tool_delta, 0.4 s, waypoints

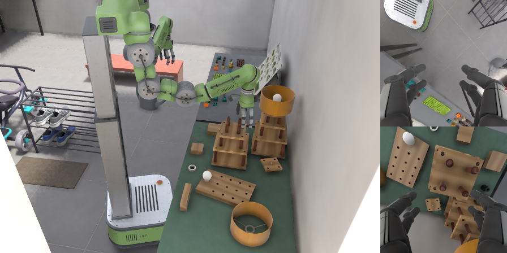R 277 943 1351, 0 100 0, -8 0 100, 104, tips 18 -60 146, 18 60 147, -18 60 147, -18 -60 147. L -148 963 2072, 0 100 0, -53 0 85, 69, tips 18 43 147, 18 -43 147, -18 -43 146, -18 43 147. Base. Camera 1228, 1 59 81, 100 -1 0

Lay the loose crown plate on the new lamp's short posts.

R500500487500500500499t500500500i500500500m500500500r500500500 L500499500500500500501t500500500i500500499m500500500r500499500 B500500501
